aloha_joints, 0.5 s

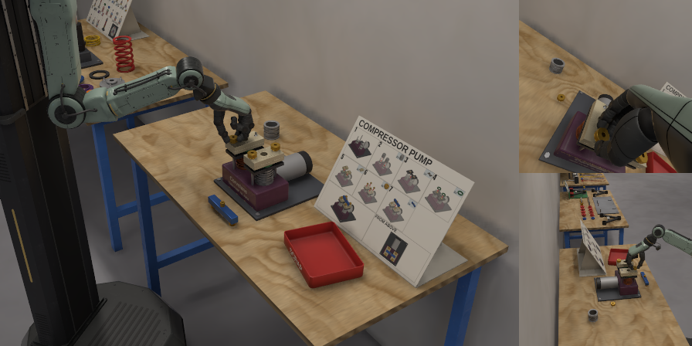R joints -23 -10 121 12 -75 -20, 435 212 191, 1 0 -100, 73 68 0, 18, tips 19 37 148, 31 75 150, 7 73 149, -14 50 69. Torso joints 829. Base. Camera 1029 -1315 1103, -27 80 -54, 95 31 -1
[-0.394, -0.175, 2.104, 0.213, -1.314, -0.343, 0.16, 0.019, 0.037, 0.148, 0.031, 0.075, 0.150, 0.007, 0.073, 0.149, -0.014, 0.050, 0.069, 0.829, 0.000, 0.000, 0.000]

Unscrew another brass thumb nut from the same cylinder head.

[-0.244, -0.012, 1.943, 0.587, -1.637, -1.047, 0.03, 0.021, 0.056, 0.143, 0.029, 0.063, 0.146, 0.007, 0.066, 0.146, -0.014, 0.052, 0.068, 0.829, 0.000, 0.000, 0.000]
